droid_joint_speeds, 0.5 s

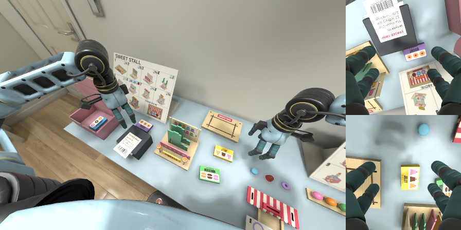R joints -27 129 20 127 -67 60 58, 383 -262 888, 0 0 -100, -98 19 0, 75, tips 19 -45 131, 19 46 131, -19 46 131, -19 -46 131. L joints 92 74 -77 130 -80 101 108, 362 262 958, 1 1 -100, 62 78 1, 74, tips 19 45 131, 19 -45 131, -19 -45 131, -19 45 131. Torso joints 615. Base. Head 12 51. Camera 127 16 1309, 61 13 -78, 21 -98 0

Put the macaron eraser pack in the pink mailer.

[0.01, 0.00, 0.00, 0.00, 0.00, 0.00, 0.00, 0.33, 0.000, 0.000, 0.000, 0.000, 0.000, 0.000, 0.000, 0.000, 0.000, 0.000, 0.000, 0.000, 0.01, -0.87, -0.10, -0.11, -0.07, -0.09, 0.32, 0.33, 0.000, 0.000, 0.000, 0.000, 0.000, 0.000, 0.000, 0.000, 0.000, 0.000, 0.000, 0.000, 0.000, 0.000, 0.000, 0.000, 0.00, 0.00]
